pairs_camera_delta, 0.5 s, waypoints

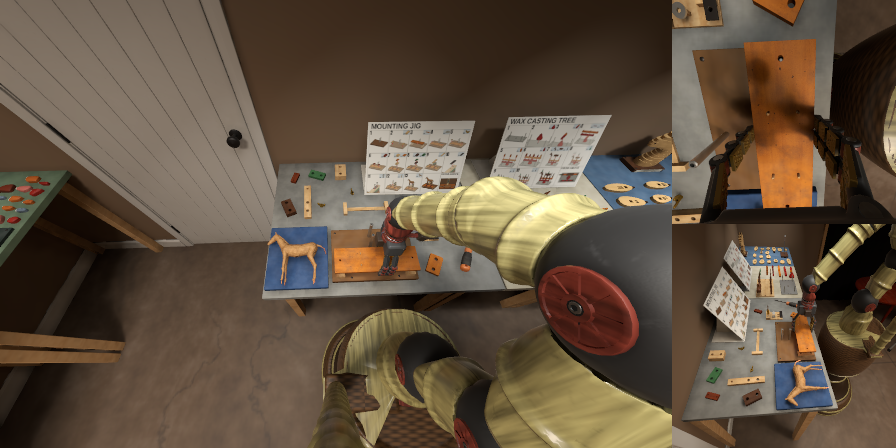R 162 118 772, -1 52 85, 4 85 -52, 89. Base. Head 0 58. Camera 802, 0 -52 -85

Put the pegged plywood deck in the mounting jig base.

position x=+0 y=+2 z=+3 rotation rx=-0.1 ry=+0.3 rz=-0.3 grip=-9 | base forward=+0 left=+0 turn_left=+0.0
